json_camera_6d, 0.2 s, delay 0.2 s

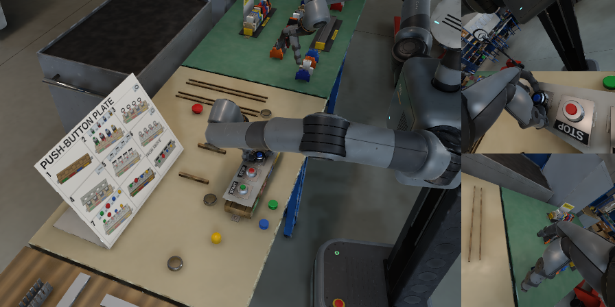R 215 -367 1557, 0 71 71, -45 -63 63, 96, tips 17 -13 122, 29 106 123, 6 107 125, -18 107 121. L 86 9 1305, 1 71 71, -90 31 -30, 20, tips 19 -21 108, 26 -70 109, 6 -45 64, -14 -43 56. Base. Camera 991, 0 -71 -71
{"right": {"position": [0.215, -0.367, 1.557], "rotation": [-0.891, 0.321, -0.321, -0.454, -0.630, 0.630], "gripper": 0.096, "thumb": [0.017, -0.013, 0.122], "index": [0.029, 0.106, 0.123], "middle": [0.006, 0.107, 0.125], "ring": [-0.018, 0.107, 0.121]}, "left": {"position": [0.086, 0.009, 1.305], "rotation": [0.427, 0.636, -0.643, -0.904, 0.309, -0.296], "gripper": 0.020, "thumb": [0.019, -0.021, 0.108], "index": [0.026, -0.070, 0.109], "middle": [0.006, -0.045, 0.064], "ring": [-0.014, -0.043, 0.056]}, "base": [0.000, 0.000, 0.000]}

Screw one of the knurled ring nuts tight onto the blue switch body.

{"right": {"position": [0.215, -0.367, 1.557], "rotation": [-0.891, 0.320, -0.321, -0.454, -0.630, 0.631], "gripper": 0.096, "thumb": [0.017, -0.013, 0.122], "index": [0.029, 0.106, 0.124], "middle": [0.006, 0.107, 0.125], "ring": [-0.018, 0.107, 0.121]}, "left": {"position": [0.089, 0.009, 1.305], "rotation": [0.243, 0.679, -0.692, -0.970, 0.178, -0.166], "gripper": 0.005, "thumb": [0.021, -0.046, 0.098], "index": [0.024, -0.048, 0.097], "middle": [0.006, -0.045, 0.064], "ring": [-0.014, -0.043, 0.056]}, "base": [0.000, 0.000, 0.000]}
